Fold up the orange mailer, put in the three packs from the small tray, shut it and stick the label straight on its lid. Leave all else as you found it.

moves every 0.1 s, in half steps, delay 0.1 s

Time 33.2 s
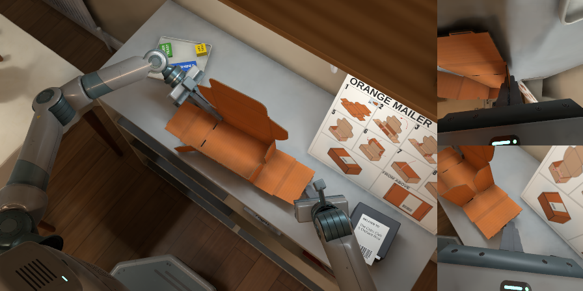C567 R536801340491581558600505509000e556742217 L475802400570551450558500582002e350773399

R461454533471528502500 L508516489507500507500
R456450536473532501533 L505514493505502505500
R445448542478534496500
R434448546481534494519 L501504496
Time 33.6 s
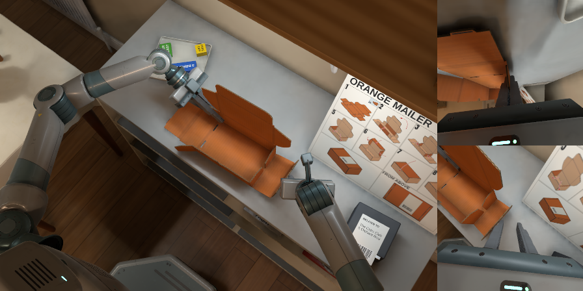C567 R529793345498589545599506492043e556734233 L476806399566558452558500581002e352771400

R425458548485534493500e462440627
R420470545489532494508
R424488544495530497500
R435508540498526498500 L500496498502498500500
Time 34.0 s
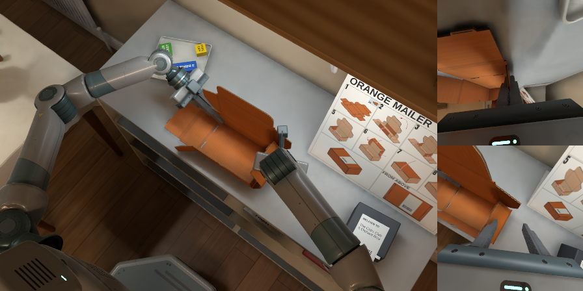C567 R515785354511593534595500469070e548722259 L476806399566558452559500581002e353771400

R454536538498524498500
R471558533501522496500
R487568526501522496500
R499568516503520496489e489532536
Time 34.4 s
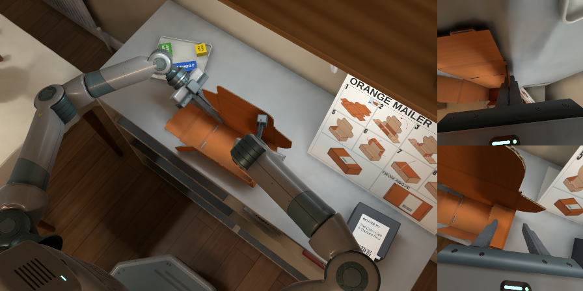C567 R507792361518593531589498455070e543724272 L476806399566558453558501581002e353771400

R505562505502520498500
R510552500502520498483
R507538497502514500500
R505524497502506500494
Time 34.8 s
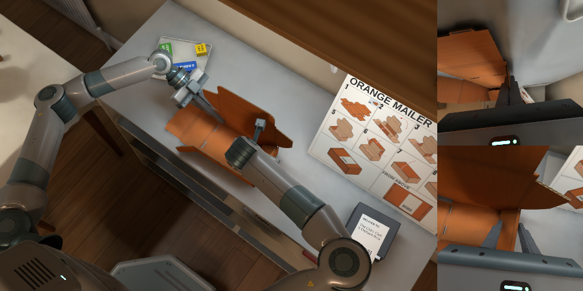C567 R508802363522593530583498445042e543728275 L476806399566559453558500582002e353771400

R505510495
R507500493
R505498493
hold
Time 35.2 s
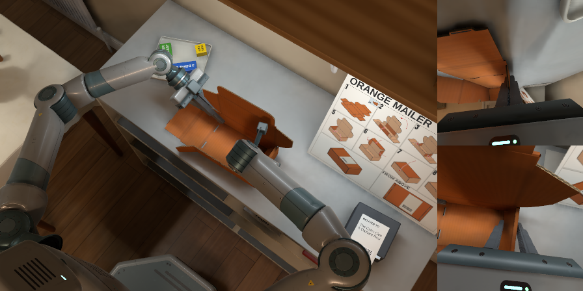C567 R509805363523593530582499443036e543730274 L477806399566558453558500582002e352771400

hold
R500498498498500500471
hold
hold
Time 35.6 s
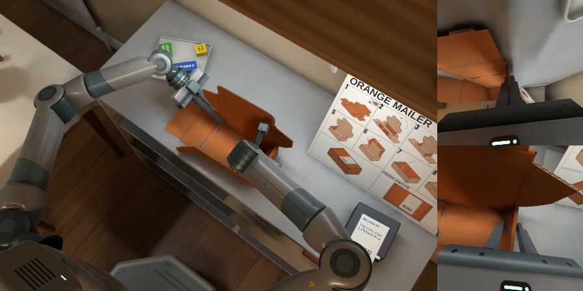C567 R509805362522593530582499443027e543730274 L476806399566558453558500582002e352771400

R496498499
hold
R498496500500500498497
hold
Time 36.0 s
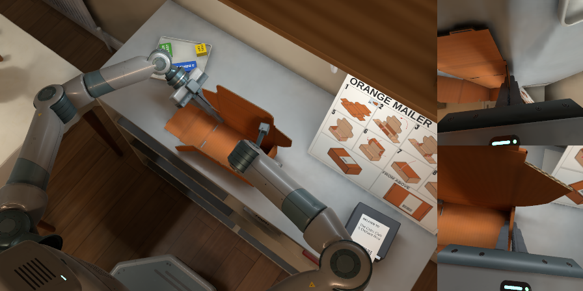C567 R509805362522593530582499442009e543730274 L476806399566558453558501582002e352771400

R498498500
R498502500
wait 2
L501498494502502500523
hold
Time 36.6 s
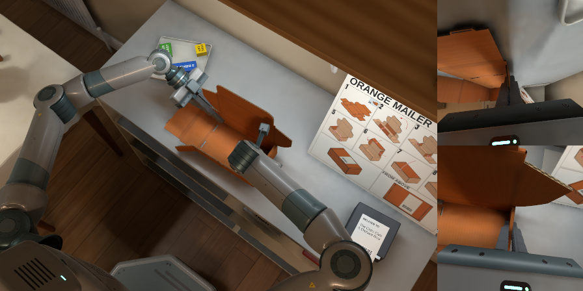C567 R509805362522593530582499442008e544730273 L476806399566559453558500582002e352771400

hold
R498500500
L498498500502500502500
L482492511508498512500
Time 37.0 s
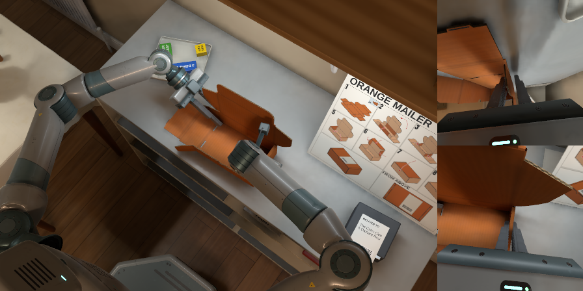C567 R509805362522593530582499442008e543730274 L476806399566559453558500581025e353771400

R498500498500500498500 L465484523516498522500
L450478535522498531500e497430514
L445478538524498533500e500426512
R500500498 L441480541525498536500e508424512
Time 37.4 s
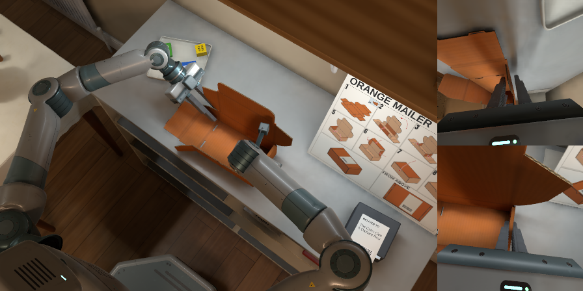C567 R509805362522593530582499442008e543730274 L470804403557571460558500582025e351764401

L439482541525500536500
L437482540525500536500
L445482540523500535500
L480486541520500531500
